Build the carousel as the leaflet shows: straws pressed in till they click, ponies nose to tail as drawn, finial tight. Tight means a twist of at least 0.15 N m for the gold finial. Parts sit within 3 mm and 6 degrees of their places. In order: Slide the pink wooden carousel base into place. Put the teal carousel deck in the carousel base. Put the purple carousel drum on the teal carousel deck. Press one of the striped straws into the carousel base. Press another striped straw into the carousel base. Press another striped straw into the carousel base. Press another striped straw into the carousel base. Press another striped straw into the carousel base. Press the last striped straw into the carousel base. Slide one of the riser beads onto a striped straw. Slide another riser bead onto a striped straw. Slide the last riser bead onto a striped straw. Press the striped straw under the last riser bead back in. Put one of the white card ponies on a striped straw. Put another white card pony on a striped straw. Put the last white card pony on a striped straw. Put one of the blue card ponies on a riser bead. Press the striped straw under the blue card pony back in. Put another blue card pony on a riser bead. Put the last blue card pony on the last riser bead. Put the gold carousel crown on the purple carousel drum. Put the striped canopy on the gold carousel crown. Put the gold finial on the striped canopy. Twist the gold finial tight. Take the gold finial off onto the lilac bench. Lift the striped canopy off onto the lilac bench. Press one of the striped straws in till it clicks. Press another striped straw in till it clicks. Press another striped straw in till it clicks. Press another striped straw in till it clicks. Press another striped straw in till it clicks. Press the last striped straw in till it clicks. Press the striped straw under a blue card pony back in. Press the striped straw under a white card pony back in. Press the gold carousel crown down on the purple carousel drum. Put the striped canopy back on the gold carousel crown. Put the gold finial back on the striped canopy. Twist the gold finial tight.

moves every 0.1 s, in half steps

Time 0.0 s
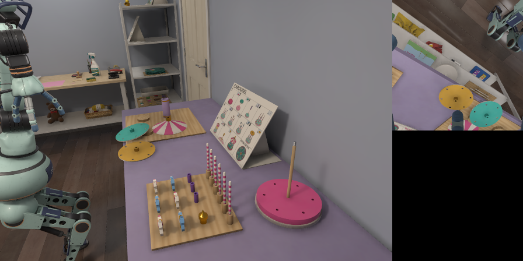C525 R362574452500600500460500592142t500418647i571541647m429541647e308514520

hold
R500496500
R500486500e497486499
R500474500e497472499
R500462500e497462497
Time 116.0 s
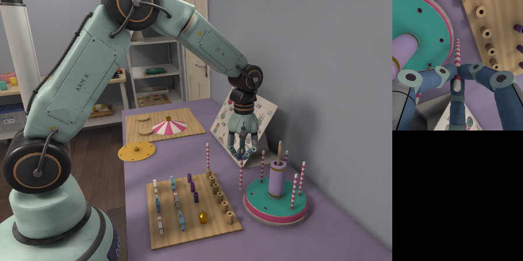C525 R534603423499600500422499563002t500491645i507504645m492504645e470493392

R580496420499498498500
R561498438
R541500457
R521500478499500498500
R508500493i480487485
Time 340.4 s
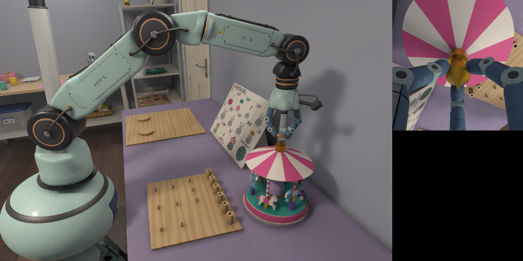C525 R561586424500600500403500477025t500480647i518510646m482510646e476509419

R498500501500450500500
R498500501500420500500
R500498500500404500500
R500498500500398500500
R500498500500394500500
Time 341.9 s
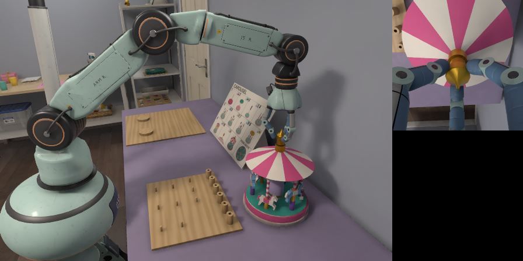C525 R561586424501600500598499480024t500480647i518510646m482509647e476508419

R502498499500394500500
R502498499500394500500
R501498502498396501500i492493496m511496495
R501498502498394501500
R501498502500392500500
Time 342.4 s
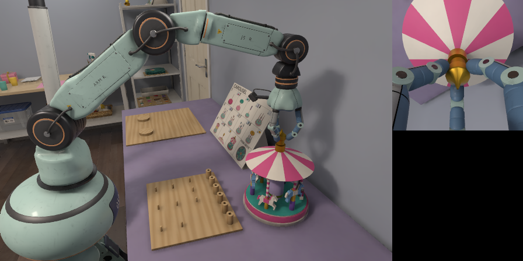C525 R561586424500600499571500570025t500480647i518510646m482510646e476508419

R501498502500392500500
R501498502500394500500
R501498502501394502500
R500498500501392502500
R498500501500392500500
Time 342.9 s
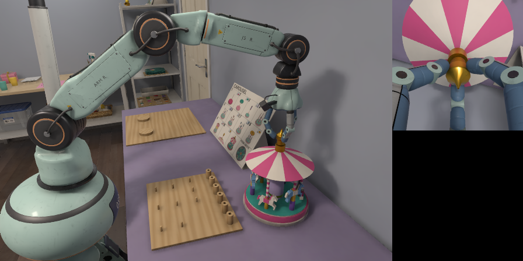C525 R561586424500600500479500598025t500480647i519510647m483510646e476509419

R498498501500394500500
R499498503500394500500
R498500501500394500500
R498498501500394500500
R500498500500404500500
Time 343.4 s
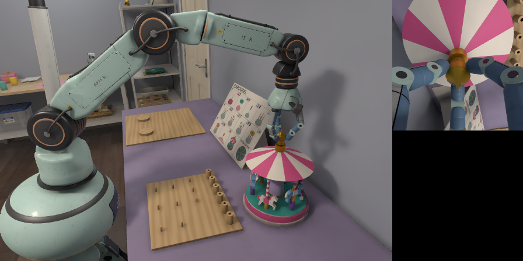C525 R561586424500600500407500537025t500480647i519510647m483510646e476508419

R500498500500442500500
R498498501500480500500
Ri490494495m509494496
hold
Rt500507497i493496497m506496497
Rt500502499i498499499m502499499
Rt500499500i501501500m499501500
Rt500497500i503502500m497502500
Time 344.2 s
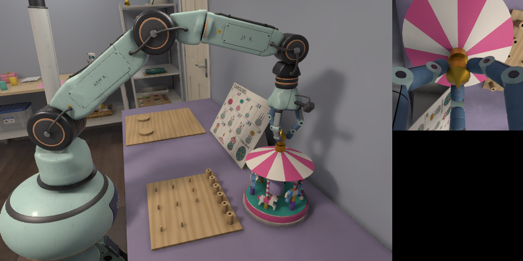C525 R561586424500600500401500512027t500479647i519510647m482510647e476508419

R500500500t500494500i505503500m496503500
Rt500494499i505503500m495503500
Rt500496499i502502500m497502500
hold
R500500500500504500500
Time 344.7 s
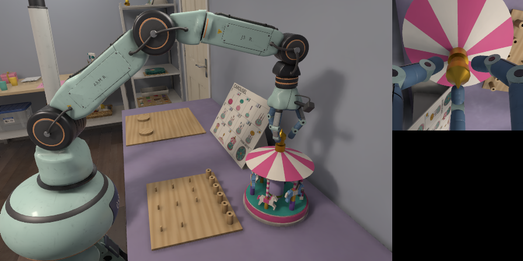C525 R561585424500600500401500512038t500473646i524513647m477513647e476508419

R500500500500518500500t500501500
R500500500500540500500
R500500500500574500500
R500500500500604500500
R500500500500616500500
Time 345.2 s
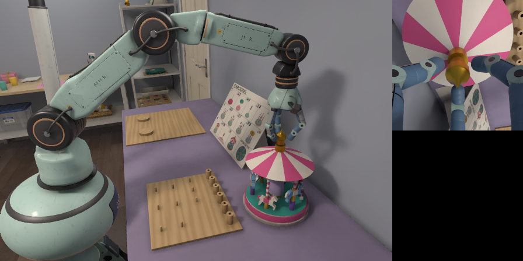C525 R561585424500600500414500551037t500474646i524513647m477513646e476508419

R500500500500620500500
R500500500500620500500
R500500500500620500500
R500500500500620500500
R500500500500620500500
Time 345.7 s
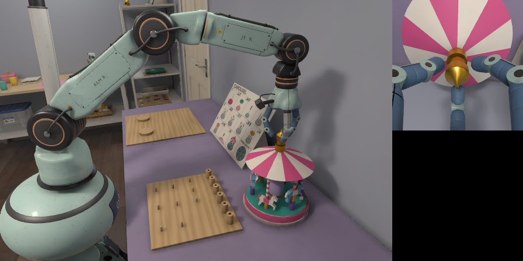C525 R561585424500600500518500598037t500474646i524513647m477514647e476508419

R500500500500620500500
R500500500500620500500
R500500500500620500500
R500500500500620500500
R500500500499620498500
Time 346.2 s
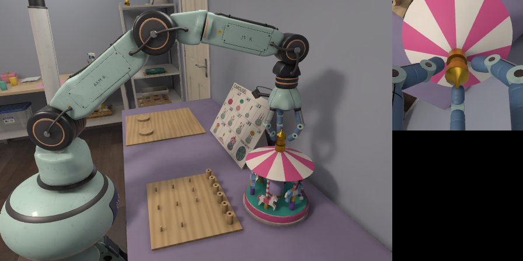C525 R561585424500600500593500537037t500474646i524513647m477514647e476509419

R500500500499620498500
R500500500500620500500
R502500499500618500500
R502500499500620500500
R500500500502620499500
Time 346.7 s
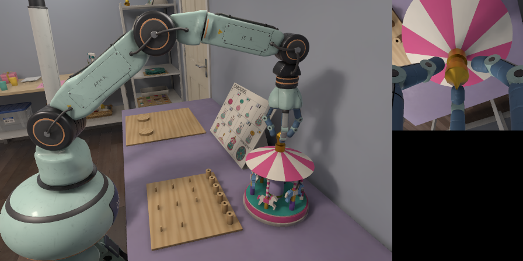C525 R562585424500600499565500424037t500474646i524513647m477514647e476509419

R499500498499618498500
R499500498499618498500
R500500500500620500500
R500500500500620500500
R500500500500620500500
